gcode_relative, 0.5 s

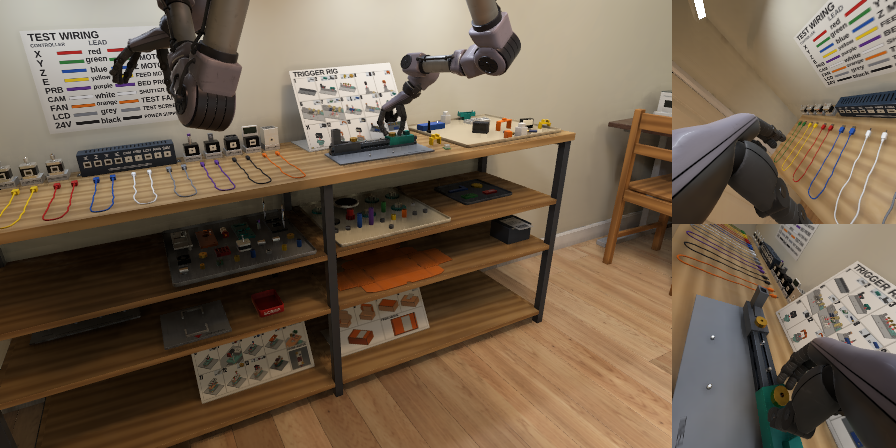R 431 -429 911, 0 -1 -100, 83 56 0, 32, tips 15 23 124, 23 70 125, 5 71 126, -11 40 66, -27 38 59. L 473 334 1141, 12 23 -97, -62 -74 -25, 96, tips 15 12 123, 26 -105 124, 5 -106 125, -16 -106 122, -40 -102 103. Base. Camera -711 622 1236, 75 -52 -39, -59 -81 -5

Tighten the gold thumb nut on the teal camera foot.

T1 G91 G1 X0.8 Y-0.3 Z-0.1 A0.3 B-0.3 C-2.4 S24.6
T1 M100 (thumb) -0.1 3.6 0.0
T1 M100 (index) 0.1 -2.9 0.0
T1 M100 (middle) 0.0 -6.1 -1.0
